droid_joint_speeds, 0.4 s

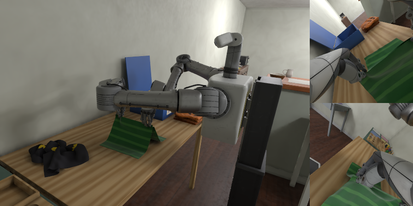R joints 93 49 -101 132 66 -30 23, 454 28 928, 0 0 -100, 1 100 0, 0, tips 16 38 135, 25 52 135, 8 55 137, -11 52 132. L joints 78 42 -72 90 107 -55 -35, 669 27 930, 0 1 -100, 1 100 1, 0, tips 18 -45 133, 25 -56 136, 5 -56 134, -11 -52 132. Torso joints 692. Base. Camera -95 1010 1426, 44 -84 -31, -87 -49 7

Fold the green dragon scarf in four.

[0.27, -0.08, 0.05, -0.09, 0.38, 0.03, -0.08, 1.00, 0.000, 0.000, 0.000, 0.000, 0.000, 0.000, 0.000, 0.000, 0.000, 0.000, 0.000, 0.000, 0.07, 0.10, 0.11, -0.06, 0.13, -0.18, -0.08, 1.00, 0.000, 0.000, 0.000, 0.000, 0.000, 0.000, 0.000, 0.000, 0.000, 0.000, 0.000, 0.000, -0.001, 0.000, 0.000, 0.000]
